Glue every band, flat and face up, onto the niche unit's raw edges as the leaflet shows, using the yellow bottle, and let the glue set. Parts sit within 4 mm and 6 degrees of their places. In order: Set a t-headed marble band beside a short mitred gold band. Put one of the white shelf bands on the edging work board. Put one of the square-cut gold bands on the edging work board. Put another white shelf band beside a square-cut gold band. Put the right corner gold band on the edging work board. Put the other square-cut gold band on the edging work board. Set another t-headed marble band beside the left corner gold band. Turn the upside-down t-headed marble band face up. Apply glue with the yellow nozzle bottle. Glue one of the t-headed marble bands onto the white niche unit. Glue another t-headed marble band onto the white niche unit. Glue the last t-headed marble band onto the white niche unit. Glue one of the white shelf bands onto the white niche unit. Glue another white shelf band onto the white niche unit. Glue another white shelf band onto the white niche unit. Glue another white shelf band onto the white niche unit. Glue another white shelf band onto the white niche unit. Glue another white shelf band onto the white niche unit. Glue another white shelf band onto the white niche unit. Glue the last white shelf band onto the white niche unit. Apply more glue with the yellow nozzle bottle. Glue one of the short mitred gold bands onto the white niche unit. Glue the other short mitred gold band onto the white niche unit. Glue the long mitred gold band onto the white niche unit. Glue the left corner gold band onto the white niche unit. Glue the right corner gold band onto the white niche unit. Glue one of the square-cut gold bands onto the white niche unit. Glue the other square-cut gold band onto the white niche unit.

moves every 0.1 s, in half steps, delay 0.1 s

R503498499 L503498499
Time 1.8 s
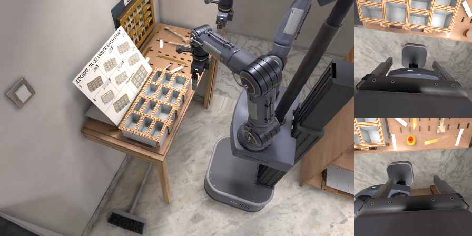C555 R553687513500600500534500594110e629621496 L521694438500600500534500594110e557620370

B504500502
B516499508
B531497516
B545496523
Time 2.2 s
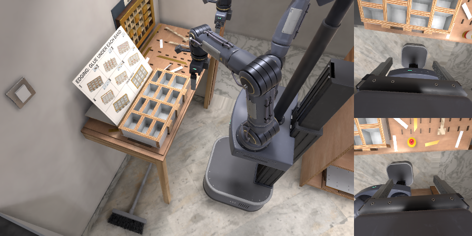C555 R549687513500600500532500595110e626621497 L518693438500600500532500595110e555620371

B555496528
L494502499 B558497529
B557497529
B553497527
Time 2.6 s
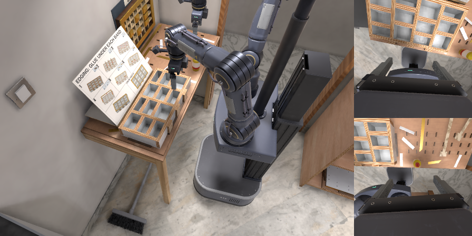C555 R516687517500600500524500597110e593621509 L491694439500600500524500597110e535620376

B544497523
R503498497 B530498516
B514499508
hold
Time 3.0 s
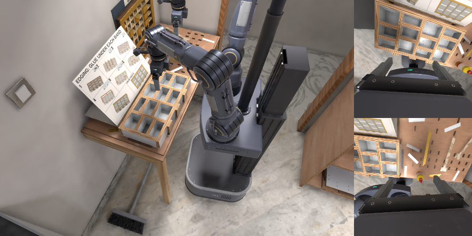C555 R498687517501600500519500598110e577621513 L477694439500600500519500598110e525620377

hold
hold
L496502500
hold
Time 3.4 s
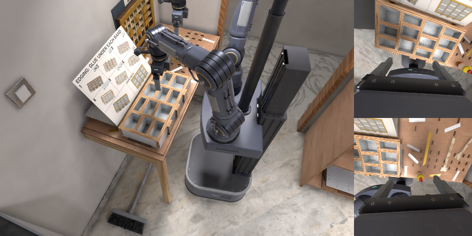C555 R499687517500600500519500598110e576621513 L478694438500600500519500598110e525620377

hold
hold
L498508499500516500460
L494518499500532500460
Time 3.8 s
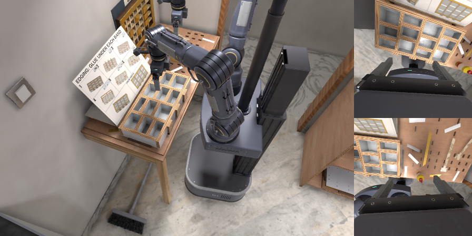C555 R499687517500600500519500598110e576621513 L478694439500600500523500597110e524620378

L493524501500538500460
L496522500500538500460
L496522500500538500460
L496522500500538500467
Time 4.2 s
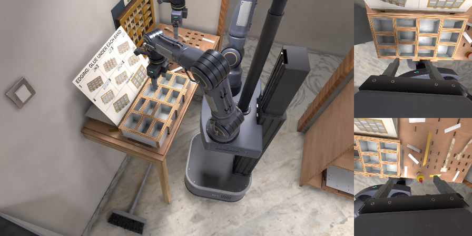C555 R499687517500600500519500598110e576621513 L476699439500600500549500587070e522621379

L496522500500538500500
L496524500502538501500
L496524500502538501500
L496522500500538500500
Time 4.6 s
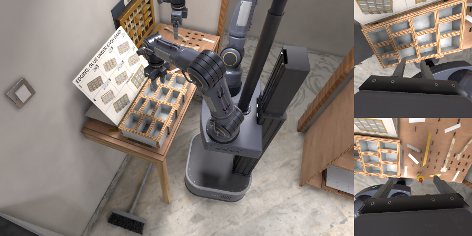C555 R499687517500600500519500598110e576621513 L475705439500600500571500571040e519621379

L496522498500540500500
L496524498499538502500
L496522500499538502500
L497522501500538500500
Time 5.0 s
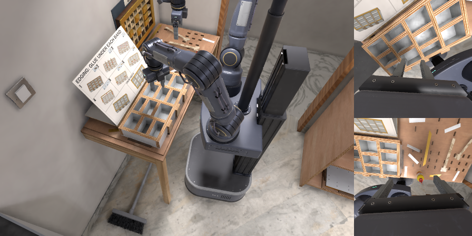C555 R499687517500600500519500598110e576621513 L474710439500600499588501548040e516622380

L496524498500538500500
L498524499500538500500
L497522501502538501500
L498522499502538501500
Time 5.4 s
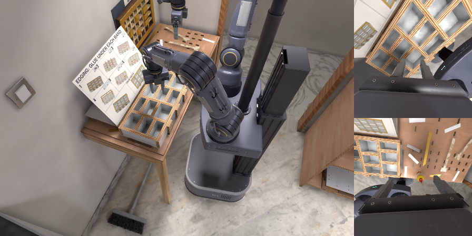C555 R499687517500600500519500598110e576621513 L473714440500600500597500524040e513624381

L498522499500538500500
L498524499500538500500
L498524499500538500500
L498522499500538500500
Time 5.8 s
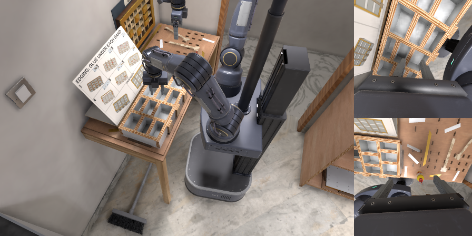C555 R499687517500600500519500598110e576621513 L472720440500600500600500493040e509626381

L500522500500538500500
L500526500500536500500
L498538499502530501500
L498548499502522501500
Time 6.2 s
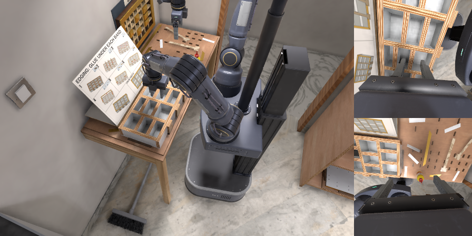C555 R499687517500600500519500598110e576621513 L471725440500600500595500470040e506627381

L499554497500512500500
L501550498
L503532499
hold
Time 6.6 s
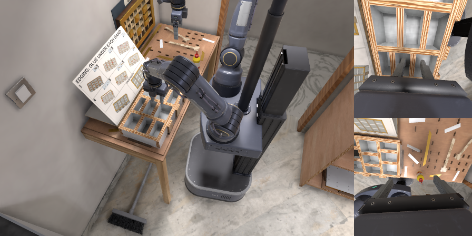C555 R499687517500600500519500598110e576621513 L471736440500600500593500463040e500631384

hold
hold
hold
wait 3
L501516498
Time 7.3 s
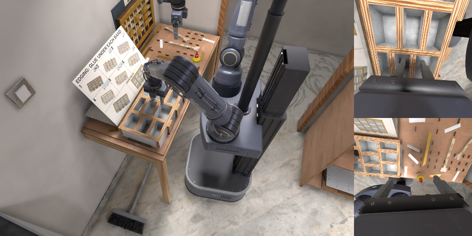C555 R499687517500600500519500598110e576621513 L471736440500600500593500463040e500631384

L501534498
L503546497
L503550499
L503552499
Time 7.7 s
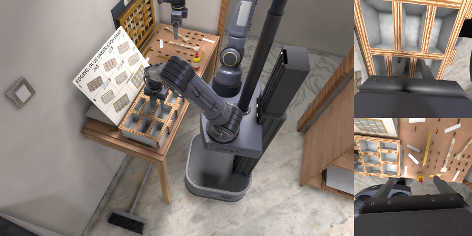C555 R499687517500600500519500598110e576621513 L471745440500600500593500463040e496634388

L501550498
L501540498
L501530498
L503514499
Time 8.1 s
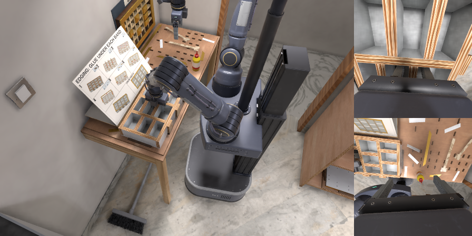C555 R499687517500600500519500598110e576621513 L471754440500600500593500463040e493637391

L503504499
hold
L501498498499500502460
hold
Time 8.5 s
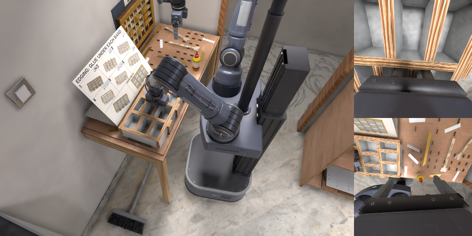C555 R499687517500600500519500598110e576621513 L471755440500600500593500463040e492638392

L503500499500500500500
hold
hold
hold
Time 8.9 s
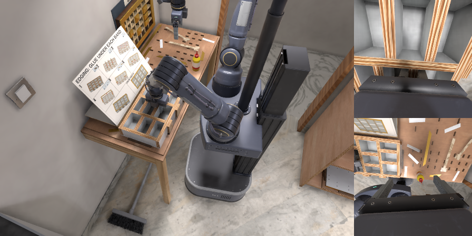C555 R499687517500600500519500598110e577621513 L471755440500600500593500463018e492638392

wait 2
L503484499
L503466497
L504438495
L507416490
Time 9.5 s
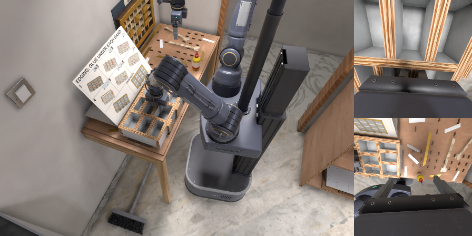C555 R498687517500600500519500598110e577621513 L471753439500600499593499463018e493637392

L512406479
L520396461505498502500
R501500498 L530410443504488502500
L534434434504478502500
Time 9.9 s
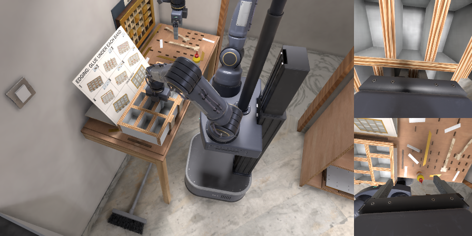C555 R499687517500600500519500598110e577621513 L476733431500600499594499465018e507627378

L533456427502472501500
R500502496501500503460 L528462423502470501500
R492510479501504507460 L523470420501468503500
R480524456504508515460 L516474417503468503500
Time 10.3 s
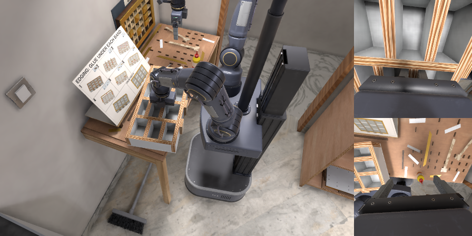C555 R498688516498600500520500598103e577621513 L482728415501600499599499487018e522622367

R468536435505512524460 L507478416503468503500
R461544421507514529469 L501482415502470501500
R457548415509516533500 L497486415502468501500
R456548417509516533500 L493488413501468503500
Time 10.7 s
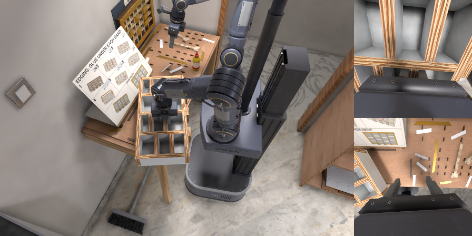C555 R489697500479598507530499596062e575621514 L483726397501600499599499510018e534621361

R465538432508512526500 L492488415501468503500
R474530446506508520500 L493486413501468503500
R479526455505508518500 L493486413501468503500
R480524458505508518500 L493486413500468504500
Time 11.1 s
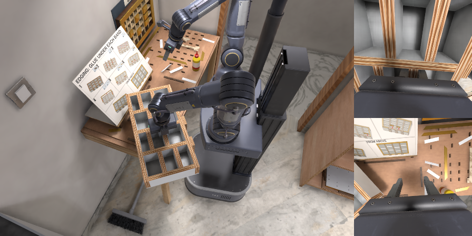C555 R483704488465593515537499593058e566621516 L481726378501600500594499533018e541621359

R480526458505508518500 L491488413500468504500
R481528460506508516500 L491488413501468503500
R481528460506508516500 L493486413501468503500
R481528460506508516500 L493486413500468504500
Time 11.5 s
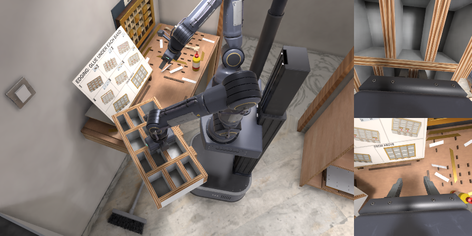C555 R478710479456587521542499591058e554622515 L480726360502600500584499554018e542621359

R484530462506508516500 L495486414500470504500
R483532464508508517500 L493486413500470504500
R483532466508510517500 L494486421499472502500
R482534463508510517500 L495486428498472504500
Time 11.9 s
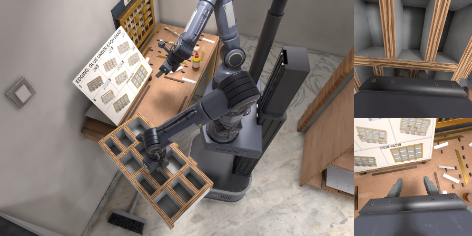C555 R473717471448580529548499588058e538624508 L478726342501600500569499572018e539621358

R477548454511512520500 L498486442498478504500
R473562444514514526500 L497486457498484504500
R471572438517514530500e382566372 L497486477
R474568446516514527500
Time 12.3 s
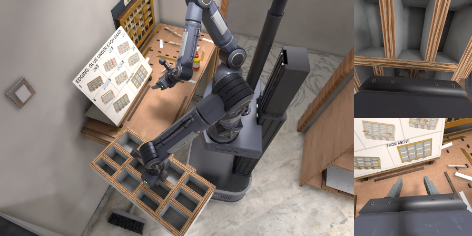C555 R467729459438567542556499583058e515633488 L477726331501600500559499581018e536622357

R481560459510510518500
R489544471505506509500 L502486505502500505500
R496524485
hold
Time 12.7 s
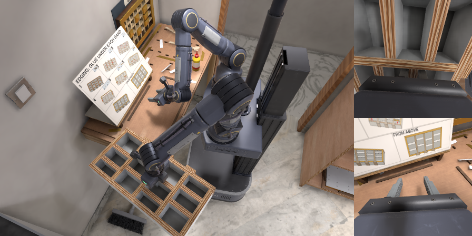C555 R464739452436559549560500580058e507643474 L477726332501600500560499580018e536622357

R502498501
L501486503499500506500
hold
hold
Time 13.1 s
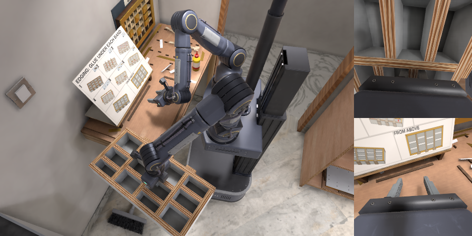C555 R464739452435559549560500580058e506644472 L477726332500600500560500580018e536622358

hold
hold
R503498503 L500486504
R505498504
L502486505
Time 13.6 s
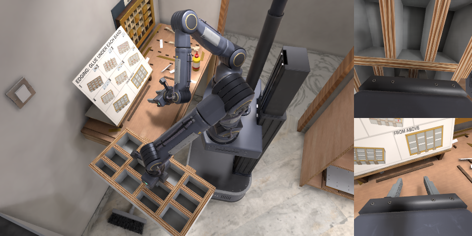C555 R464739452436559549560500580058e506643473 L477726332500600500560500580018e536622358

R504498502
hold
hold
R493498481500496500500
R482498457500494500500
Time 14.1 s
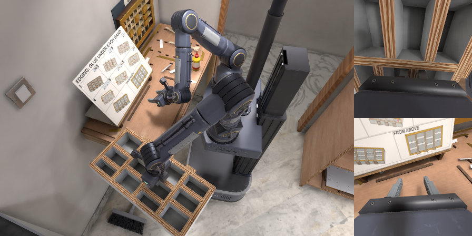C555 R464739452436559549560500580058e506643473 L477726332500600500560500580018e537622358

R473498433499492502500
R468498420499490502500
R463498411500490500500
R464498409500490500500e489536451
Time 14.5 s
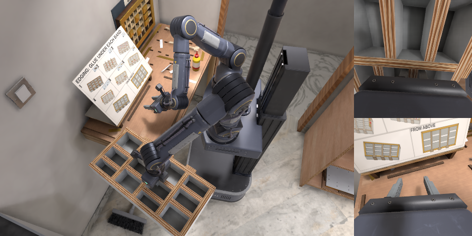C555 R457739437432559544555500584058e504648463 L477726332500600500560500580018e537622358

R465498412500488500500e490538454
R466500419499488502500e494534455
R473498433499490502500e498528462
R481498450
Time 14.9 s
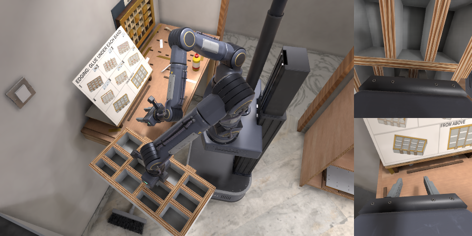C555 R449739419429559540549500587058e503655454 L477726332500600500560500580018e537622358

R492498474500496500500
hold
hold
hold
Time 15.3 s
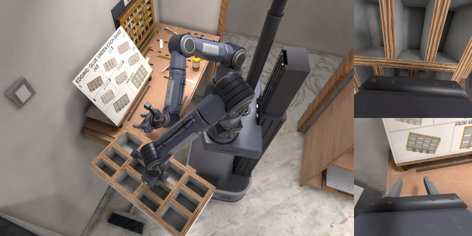C555 R447739414428559538547499589058e503657452 L477726332500600500560500580018e537622358

R513492525496500494494
R523486550492500488500
R534478575489498482500 L501484503
R544476588488498477500
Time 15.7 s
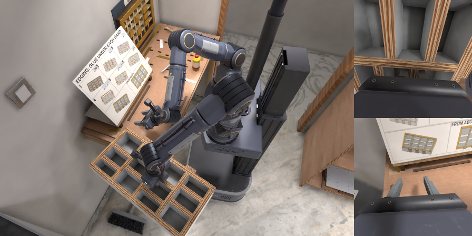C555 R449738418431562536546500589058e503653458 L477726332500600500560500580018e537622358

R549476595488498473500e514448618
R551476600486498472500e524452627
R551476602486498472500e535456626
R551478602486498472500
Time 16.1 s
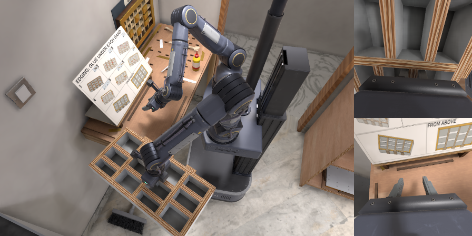C555 R458734437443577529544500590052e507641482 L477726332500600500560500580018e537622358

R551484600488498473500
R551486602488498473500
R551490602486498472500
R552492603486498472500
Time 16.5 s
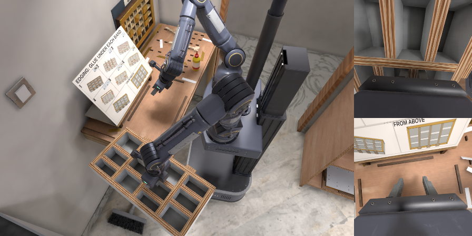C555 R470730461461590519542500591052e524632511 L477726332500600500560500580018e536622358

R552496605488498473500e580490580
R552498605488498473500
R549498606490498478500
R548496603493498486500
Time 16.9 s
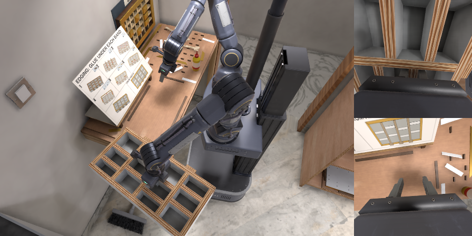C555 R481729482479597509541500591052e542629525 L477726332500600500560500580018e536622358

R547496605497498492500
R547496609
R545496608502498501500
R544498606
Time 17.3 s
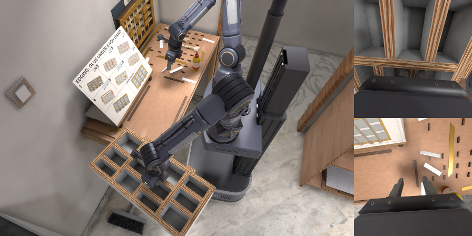C555 R489729501483598507540501592052e557626525 L477726332500600500560500580018e536622358

R546498607
R548498607502498501500
R552500605501498503500
R559502602
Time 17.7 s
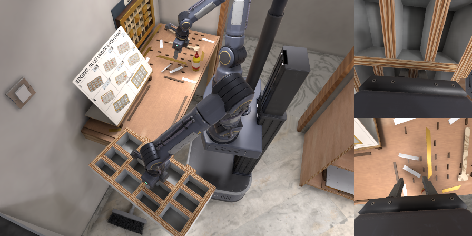C555 R499728526482598507539501592052e572621516 L477726332500600500560500580018e536622358

R565506595503498503500
R567508590505498504500
R558508570504498506500
R548508550504498506500
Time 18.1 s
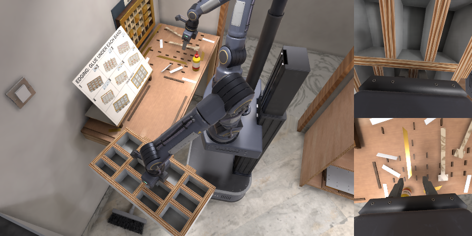C555 R512730545479597508539501592052e575620510 L477726332500600500560500580018e536622358

R541508540504498506500
R543508541505500509500
R542512539505500509500
R541516536503498508500
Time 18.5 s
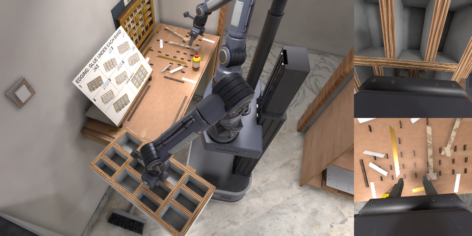C555 R521731553473596511538500592052e575619509 L477726332500600500560500580018e536622358

R541518536503498508500
R539518535503498508500
R534524531503500508500
R529532528503500508500
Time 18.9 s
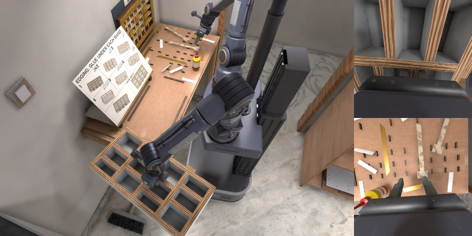C555 R528735560468594512538501593052e574620511 L477726332500600500560500580018e536622358

R528538526504498506500
R526538525504498506500
R518542519502498505500
R509546513503500503500
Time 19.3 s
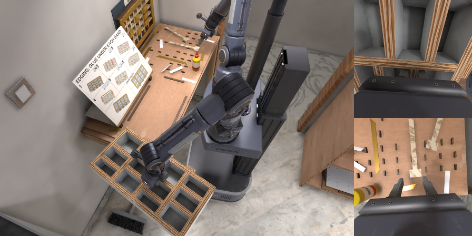C555 R534743565463592514537500593052e570623521 L477726332500600500560500580018e536622358

R504532506
R504512502
hold
hold
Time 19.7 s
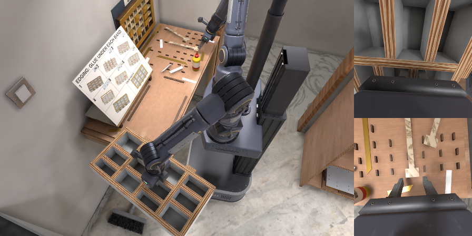C555 R534749567462591515537500593052e569625525 L477726332500600500560500580018e536622358

hold
hold
R494516504
R487534505e500522539
R486540507
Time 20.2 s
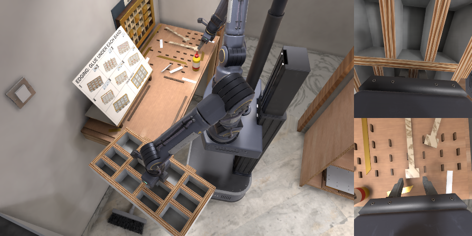C555 R533751567462591515537500593052e569626526 L477726332500600500560500580018e536622358

R489532506
R492522503
R497514503
hold
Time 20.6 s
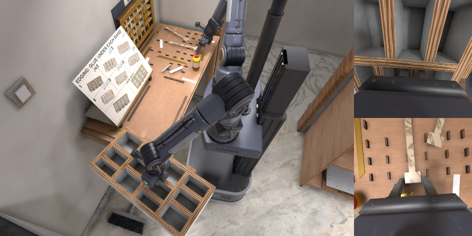C555 R530757568462591515537500593052e569631534 L477726332500600500560500580018e536622358

hold
hold
R502500501499500502460
R502500501499500502460
R502500501500500500460
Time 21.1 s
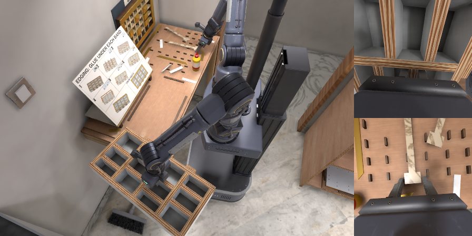C555 R530758568462591515537500593052e569632535 L477726332500600500560500580018e536622358

hold
R504500502500500500490
R504500502500500500490
R502500501500500500490
hold
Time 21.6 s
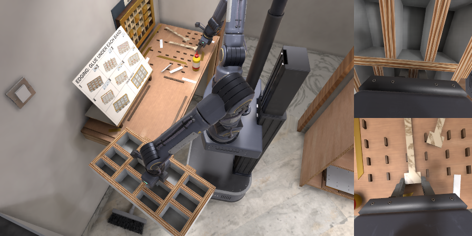C555 R530758568462591515537500593043e570632535 L477726332500600500560500580018e536622358

hold
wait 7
R503480499
R501458498
R497446497498498499500
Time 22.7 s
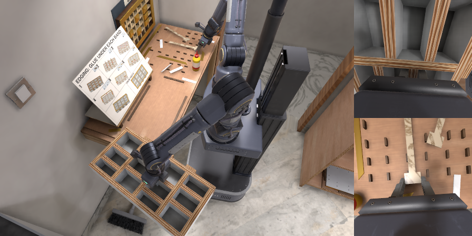C555 R530756568462591515537500593043e569631534 L477726332500600500560500580018e536622358

R498448495497496497500
R498448495498496495500
R498450495498496495500
R498448495498496495500
